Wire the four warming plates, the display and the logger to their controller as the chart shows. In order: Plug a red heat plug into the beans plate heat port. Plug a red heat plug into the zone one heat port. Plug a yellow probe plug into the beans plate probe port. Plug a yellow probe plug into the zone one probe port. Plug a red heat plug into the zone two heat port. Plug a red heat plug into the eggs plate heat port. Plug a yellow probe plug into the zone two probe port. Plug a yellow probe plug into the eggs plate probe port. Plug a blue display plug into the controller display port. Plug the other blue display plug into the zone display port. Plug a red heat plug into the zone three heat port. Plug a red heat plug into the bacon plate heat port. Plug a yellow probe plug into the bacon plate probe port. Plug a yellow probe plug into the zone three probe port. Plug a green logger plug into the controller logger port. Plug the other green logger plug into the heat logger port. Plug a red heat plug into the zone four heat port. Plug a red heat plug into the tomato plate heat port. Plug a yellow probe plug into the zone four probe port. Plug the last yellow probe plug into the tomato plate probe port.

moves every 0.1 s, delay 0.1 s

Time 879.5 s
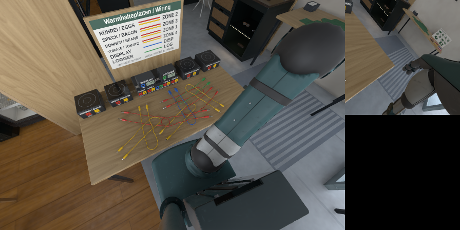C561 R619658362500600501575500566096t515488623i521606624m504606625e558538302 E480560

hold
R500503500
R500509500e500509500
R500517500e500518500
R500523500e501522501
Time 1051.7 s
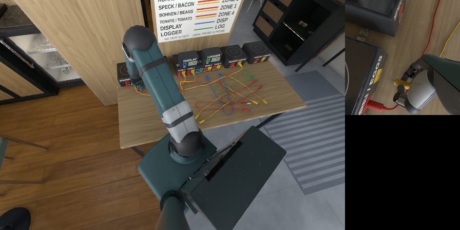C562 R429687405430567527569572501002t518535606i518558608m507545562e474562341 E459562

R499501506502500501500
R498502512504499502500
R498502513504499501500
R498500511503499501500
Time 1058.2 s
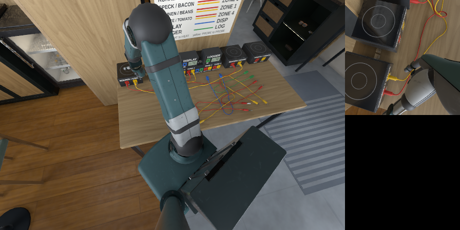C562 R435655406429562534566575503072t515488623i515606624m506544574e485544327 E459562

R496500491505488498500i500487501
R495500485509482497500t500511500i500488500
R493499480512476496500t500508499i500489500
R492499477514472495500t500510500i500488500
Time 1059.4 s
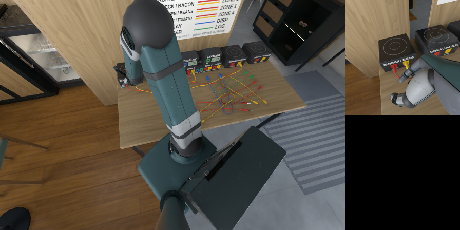C562 R425654379433574495522527594016t515524623i516566624m506543573e486537314 E459562

R489499477518477492500
R491500482514482494500i499508502
R493500487509488496500
R495500492505494498500
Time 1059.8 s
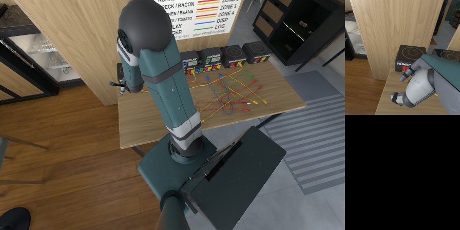C562 R422655372443582494496504600020t515523624i515572625m506543574e485536312 E459562

Rt500499500
hold
hold
hold
B500500497
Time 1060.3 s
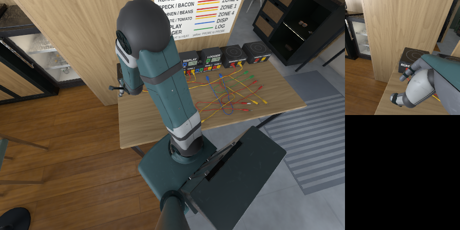C562 R421655370444583495490500600021t515522624i515572626m506543574e485536312 E459562

R500500500500500500500 B500500491
B501500483
B502500476
R501500501 B502500469
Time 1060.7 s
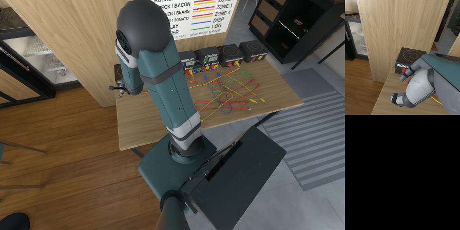C562 R421655370444583495490500600021t515522624i515572626m506543574e485536312 E459562

B501500462
B502500456
B502500451
B503500445
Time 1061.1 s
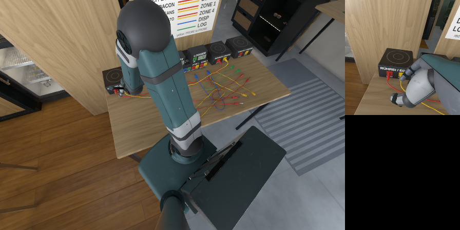C562 R421654370444583495490500600021t515522624i515572626m506543574e484536311 E459562

B503500440
B503500435
B503500431
B503500427
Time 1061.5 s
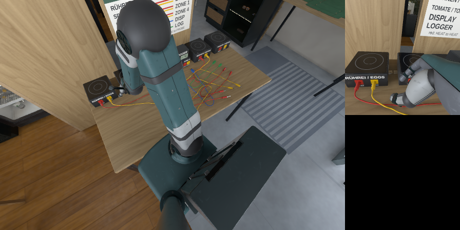C562 R421655370444583495490500600021t515522624i515572626m506543574e485536312 E459562

R501500501 B504500424
B504500421
B504500420
B504500418
